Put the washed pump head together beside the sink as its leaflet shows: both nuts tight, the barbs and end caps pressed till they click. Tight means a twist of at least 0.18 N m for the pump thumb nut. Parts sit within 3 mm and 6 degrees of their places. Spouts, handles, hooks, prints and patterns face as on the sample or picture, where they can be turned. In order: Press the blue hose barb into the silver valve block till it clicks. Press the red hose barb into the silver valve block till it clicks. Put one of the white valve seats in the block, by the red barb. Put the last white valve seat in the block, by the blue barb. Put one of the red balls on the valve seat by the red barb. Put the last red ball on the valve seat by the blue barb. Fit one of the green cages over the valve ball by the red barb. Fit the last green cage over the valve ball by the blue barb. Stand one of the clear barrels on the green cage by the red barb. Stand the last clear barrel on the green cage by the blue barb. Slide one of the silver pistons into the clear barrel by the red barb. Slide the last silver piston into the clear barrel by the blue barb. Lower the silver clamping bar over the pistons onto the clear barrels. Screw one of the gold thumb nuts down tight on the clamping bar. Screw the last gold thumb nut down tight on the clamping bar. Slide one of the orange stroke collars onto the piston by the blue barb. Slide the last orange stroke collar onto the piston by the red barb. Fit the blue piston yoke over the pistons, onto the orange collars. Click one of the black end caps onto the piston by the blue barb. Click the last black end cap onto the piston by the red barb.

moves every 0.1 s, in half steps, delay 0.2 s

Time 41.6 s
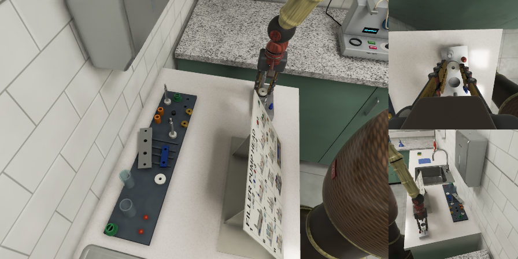C553 R566677430503600510598499480035e596515386

R500496496
hold
hold
hold
R501500498
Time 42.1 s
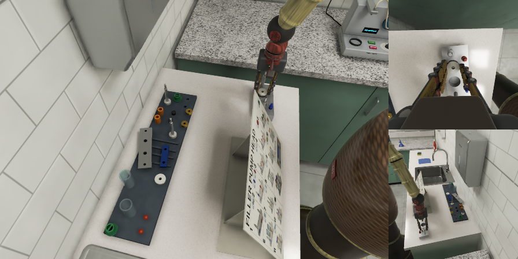C553 R565677429502600510598500480035e596515386

R502504501
R502504501
R501502498
R500498496502500501500
R501498494
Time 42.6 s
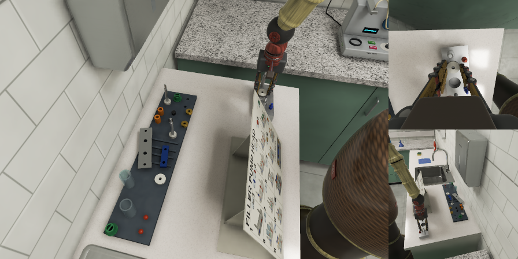C553 R565678430503600509598499480035e596516387

R501496494499500502500
R500498496492500503500
R501498498487500503500
R502500501487500503500
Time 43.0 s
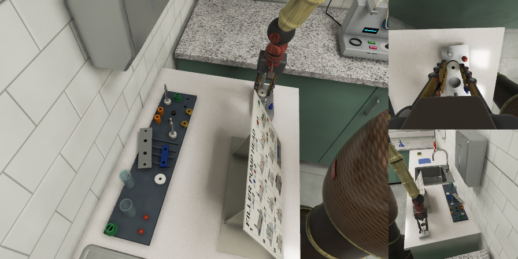C553 R565678429502600509598500480035e596516387

R502500501489500504500
hold
R504500497497500501500
hold
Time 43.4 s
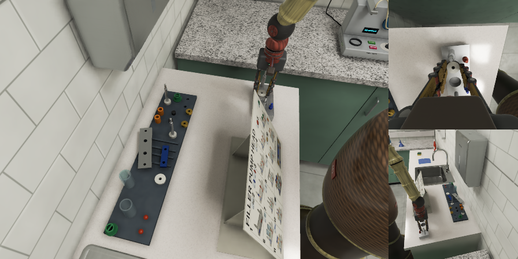C553 R565679430500600501598500480035e597517390

hold
R501498498
hold
R501498498500500500510
R501496498500500500508
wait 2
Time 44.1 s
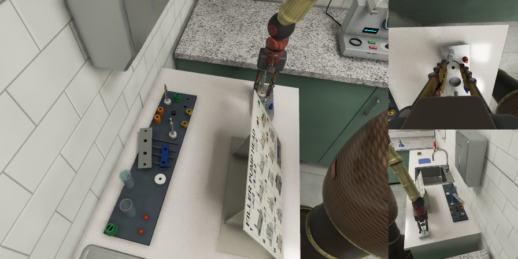C553 R565679430500600500598500480035e597517391

hold
hold
hold
hold
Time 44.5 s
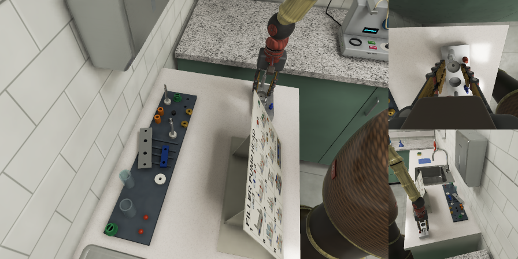C553 R565679430500600500598500480043e597517391

hold
R498482495
R491468491500500500504
R469450478
R448442461500498500500
R426438447
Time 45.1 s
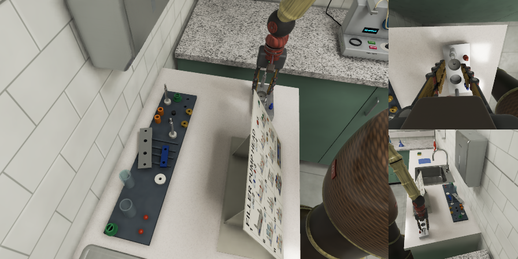C553 R564675429500600500598500480043e597515389

R417442438
R412450434
R411458433499498502500
R411470428
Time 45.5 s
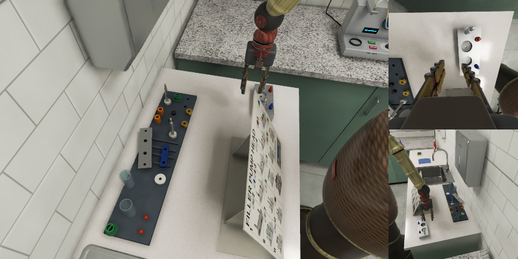C553 R549664419500600501598500481047e593509379

R409482423
R411494419498498499500
R412504418
R414510417
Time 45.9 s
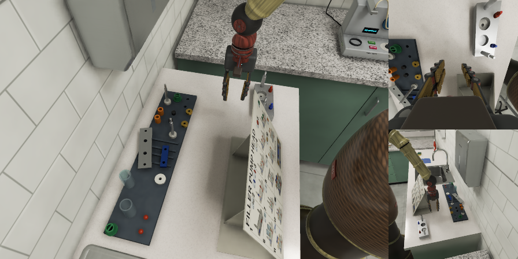C553 R531659404500600501598500481047e586507369

R418514414
R420514415499498502500
R421516413
R421520413
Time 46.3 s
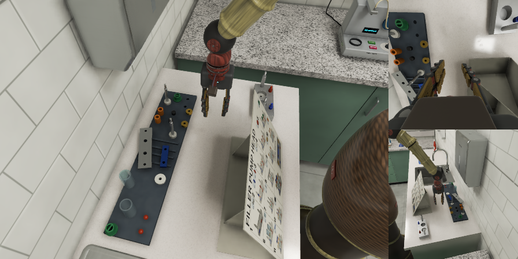C553 R513662387501600501598499482047e576511361

R422522414
R424522415499498502500
R424522415
R424522415498498504500
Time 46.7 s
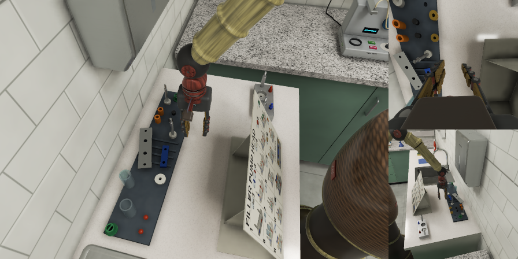C553 R497666370501600501599499483047e566517352

R423524417
R427524418499498502500
R433526424
R445526436
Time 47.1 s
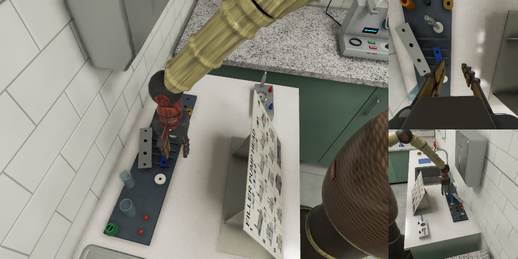C553 R481671352501600501599500484047e556526342

R459524453
R474520471
R488516487
R499508497
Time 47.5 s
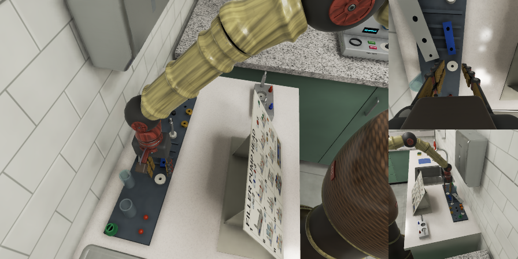C553 R470677340501600501599499485047e549536335

hold
hold
R502496501
hold
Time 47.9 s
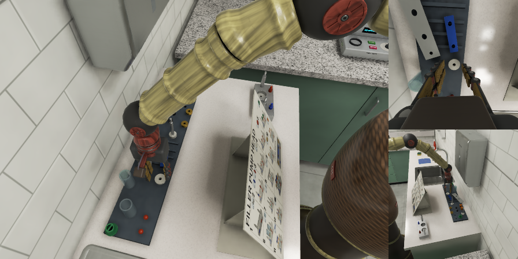C553 R469679339500600501599500485047e548538334

hold
hold
R504496504
hold
R504496504
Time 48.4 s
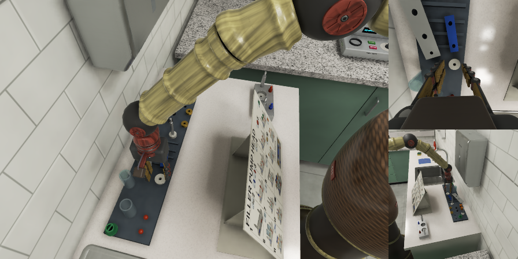C553 R469679338500600500599500485047e548539334

hold
hold
hold
R504504500
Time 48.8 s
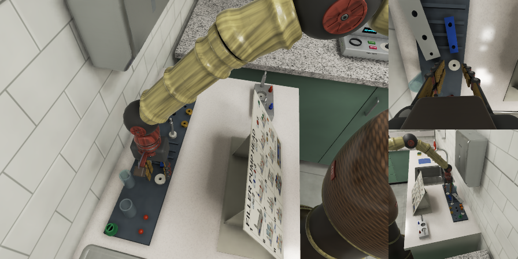C553 R469679339500600500599500485047e548538334

R507510499
R508518497
R505516498
R504514500
R504508502
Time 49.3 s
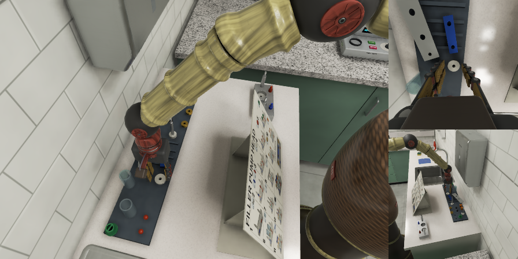C553 R470681339500600500599500485047e547540334

hold
hold
R504496502499500502484
hold
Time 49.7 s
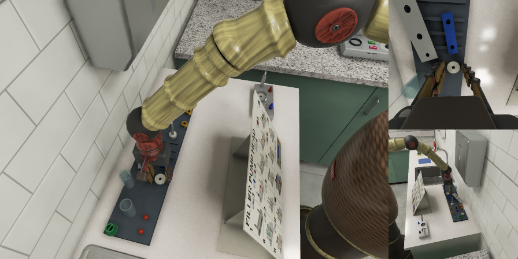C553 R470684339500600500599500485047e546542334

hold
hold
hold
hold
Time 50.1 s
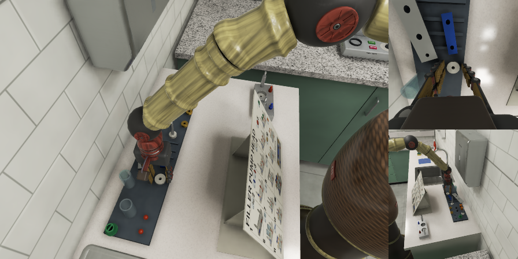C553 R470684339500600500599500485047e547541334

hold
hold
R503496499500500500495
hold
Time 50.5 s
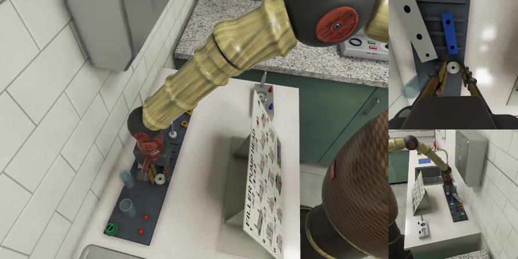C553 R470684339500600500599500485035e547541334

hold
R504496502
hold
hold
hold
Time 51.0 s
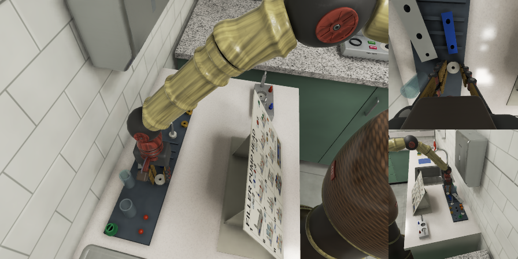C553 R470684338500600500599500485035e547541334

hold
R505482503
R509466509
R526452529
R547450548
R564452568
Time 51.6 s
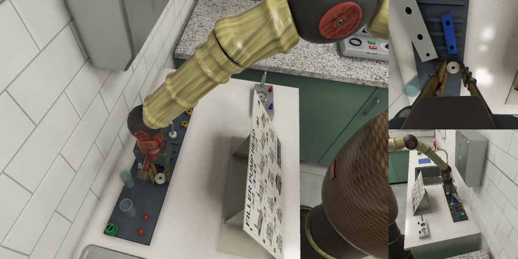C553 R470682339499600500599501485035e548539334

R573456582
R578464586501498498500
R578466586
R577470583501498498500
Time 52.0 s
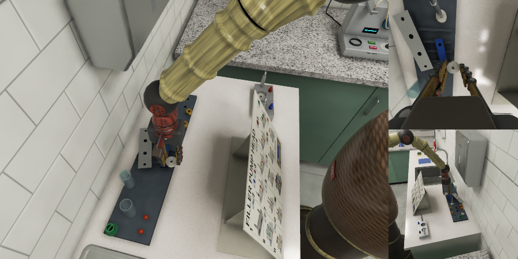C553 R482673351499600500599501485035e555527341

R579470584
R580470585501498498500
R580472585
R580474585501498498500
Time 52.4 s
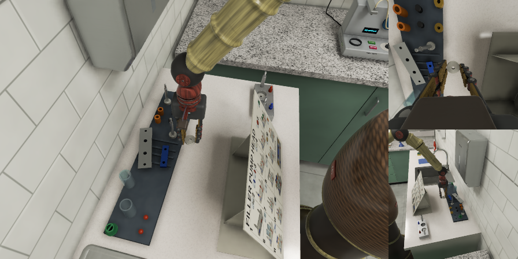C553 R496667368499600500599501486035e565518350

R580474585
R581476583501498498500
R584478582
R587484582500498500500
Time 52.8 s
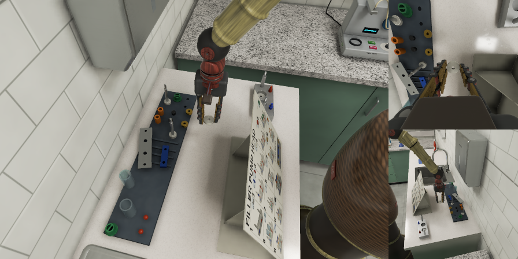C553 R514662388499600500599501488035e577510361

R588486580498498499500
R590496574496498498500
R593504569496498500500
R596520559496498500500
